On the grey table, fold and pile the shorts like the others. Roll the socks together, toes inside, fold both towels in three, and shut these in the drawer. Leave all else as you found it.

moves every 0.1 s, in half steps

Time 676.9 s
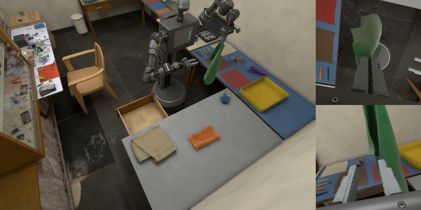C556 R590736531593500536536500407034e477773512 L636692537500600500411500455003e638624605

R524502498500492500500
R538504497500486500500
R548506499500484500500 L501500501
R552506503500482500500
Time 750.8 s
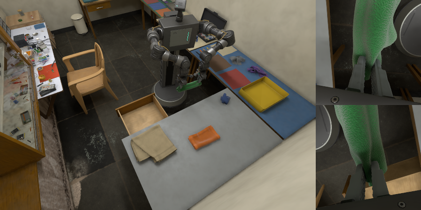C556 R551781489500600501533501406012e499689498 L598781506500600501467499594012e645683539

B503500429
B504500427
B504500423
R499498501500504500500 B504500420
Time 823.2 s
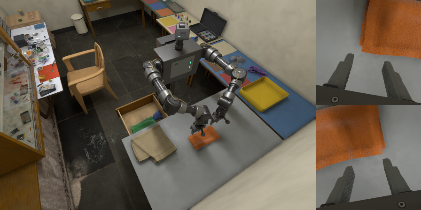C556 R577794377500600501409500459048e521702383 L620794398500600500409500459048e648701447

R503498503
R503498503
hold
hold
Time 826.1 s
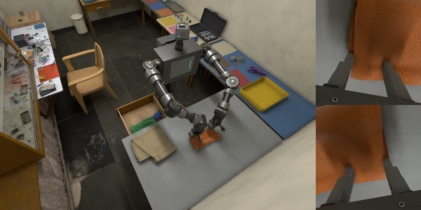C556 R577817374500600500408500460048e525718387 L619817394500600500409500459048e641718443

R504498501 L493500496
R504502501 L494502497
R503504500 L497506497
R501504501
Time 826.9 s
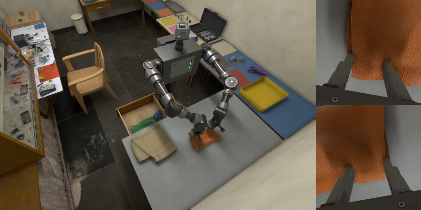C556 R578817374500600499409500459048e526718387 L618817394500600500409500459048e639718443

hold
R500502500 L500502500
R500504500 L500504500
R500506500 L500506500
R500506500
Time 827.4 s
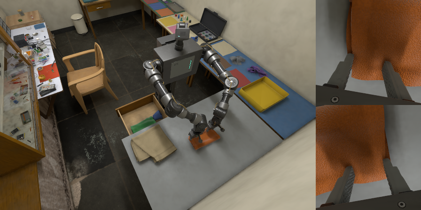C556 R578818374500600500409500459048e526719387 L618818394500600500409500459048e639719443

R500506500 L500504500
L500506500
R500506500
hold
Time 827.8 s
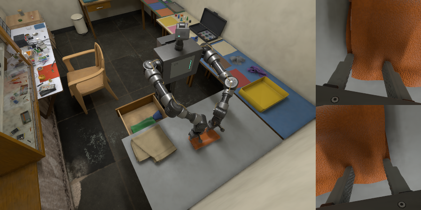C556 R578818374500600500409500459048e526719387 L618818394500600500409500459048e639719443

L501506501
R500506500
hold
L500506500
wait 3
R501506501500500500490 L499506499501500499490
R506506503500500500490 L496506499501500499490
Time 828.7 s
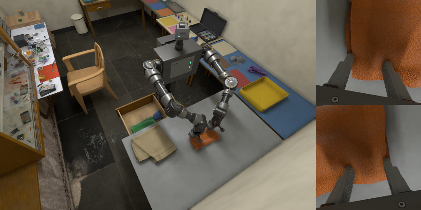C556 R578818374500600499409500459048e526719387 L618818394500600500409500459048e639719443

R509508505500500500490 L493508496500500500490
R511508505500500500490 L490508496500500500490
R510506504501500501490 L490506496500500500490
R510506504501500501490 L490508496500500500490
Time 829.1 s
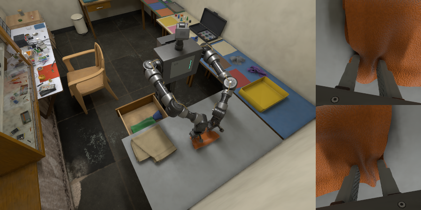C556 R580818375500600499409500459029e528720388 L616818393500600500409500459029e637719442

R507508504500500500490 L490508496500500500490
R509508505500500500490 L489508495500500500490
R507508504500500500490 L490508496501500501490
R506508503501500501491 L493508499501500501492
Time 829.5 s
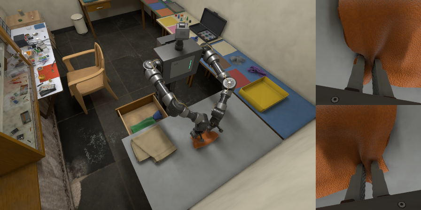C556 R582818376500600499409500460011e530720389 L614818392500600500409500459014e636720441

R503508500501500501495 L497508500500502500493
R500508500500500500495 L497508500500502500494
R500508500 L497508500501500501494
L497508500501500501495
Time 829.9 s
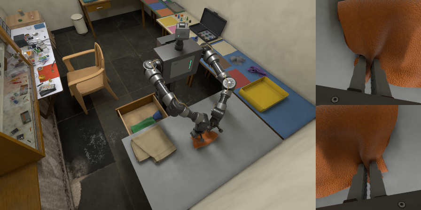C556 R582818376500600499409500460007e530720390 L614818392500600500409500459010e635720441

L497508500500500500495
hold
hold
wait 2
R501504499 L500504500
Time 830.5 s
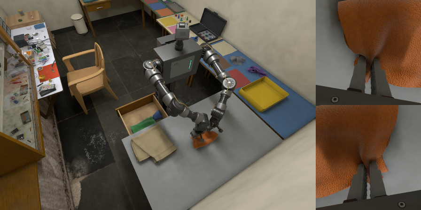C556 R582818376500600499408500460007e530720389 L614818392501600499409500459010e635720441

R500500497 L499500499
R501492496 L500492497501502501500
R501486496 L501486496
R501482496503500500500 L501482496
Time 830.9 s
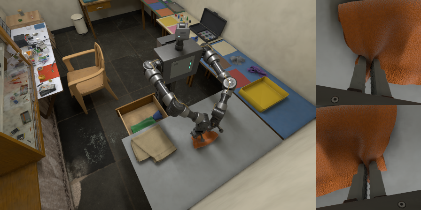C556 R582817375500600499409500460006e530719389 L614817392500600500409500460009e636718441

R501480496 L501480496501500501500
R501482496 L500482497
R501486496 L500486497
hold
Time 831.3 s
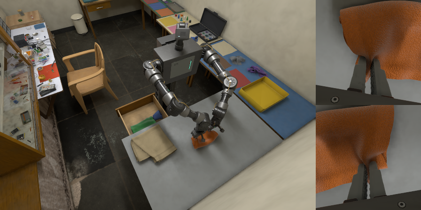C556 R582813374500600501409500460006e530717389 L615813391499600501409500460009e636716441

hold
hold
R499504501 L501502501
R499508504 L500506503
R497512506 L499510504
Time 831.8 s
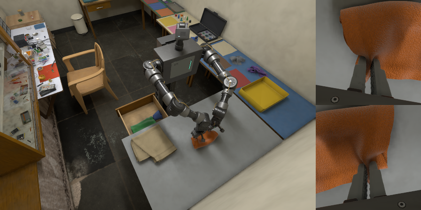C556 R582814375500600501409500460006e530717389 L615813391499600501409500460009e636716441

R497516506499498501500 L499514504499500499500
R497514506 L499512504
R500510506 L500508503
R500506503499500499500
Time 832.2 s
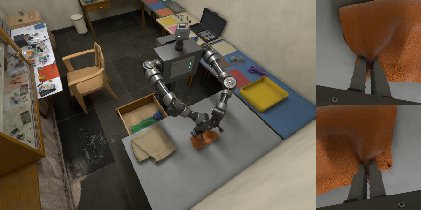C556 R582816376499600500409499459006e530718389 L614816392500600500409500459009e636718441

L500502500
hold
R500500500
hold
R499500499500500500540
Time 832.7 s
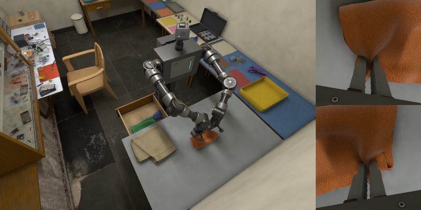C556 R582817376500600500409500459006e529719389 L614816392500600500409500459009e636718441

R496500499500500500540
R493498496500500500540
R489498495500500500540
R487496493500502500534
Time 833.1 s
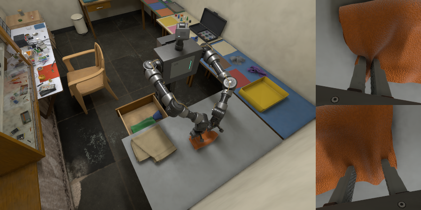C556 R580816375500600500409500459050e528718388 L614816392500600500409500459009e636718441

R490496493
R490492493
R491490495
R494490495
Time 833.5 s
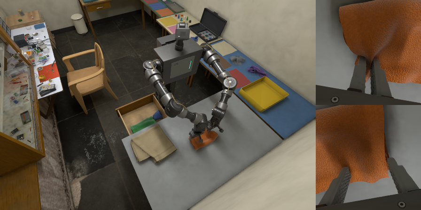C556 R578815374500600500408500460063e526717387 L614816392500600500409500459009e636718441

R496492496
R497494497
hold
hold
hold
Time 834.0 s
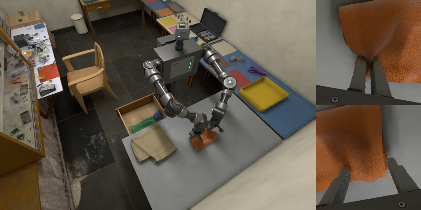C556 R578814373500600500408500460063e525716386 L614816392500600500409500459009e636718441

R504500501 L499500501499502501500
R510500504 L499500501499502504500
R514502505 L500502503496500507500
R516502507501498501500 L500504503496500507500
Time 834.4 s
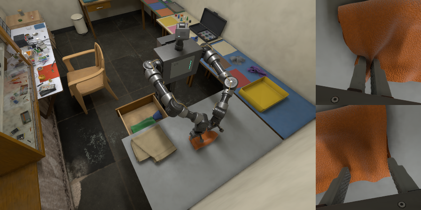C556 R580814374500600500408500460063e527717387 L614816392497600498408497460009e638718442

R510504504 L500504503496500507500
R504506501 L499502501497500509500
R501512501 L500502500497500509500
R501514501 L499502499497500506500
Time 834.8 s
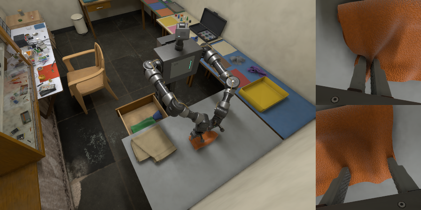C556 R581816374499600501409500459063e529718389 L614817392492600496409491460009e642719444

R500516500 L500502500499500504500
R500512500 L500502500
R500508500 L500502500499500501500
hold
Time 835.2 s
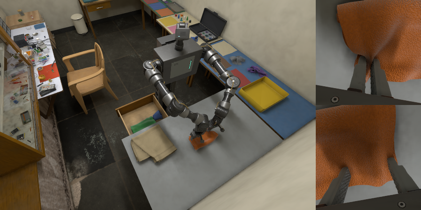C556 R581818374499600500409500459063e530720389 L614817392491599496409490460009e643719444

hold
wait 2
R499506499
hold
R500506500
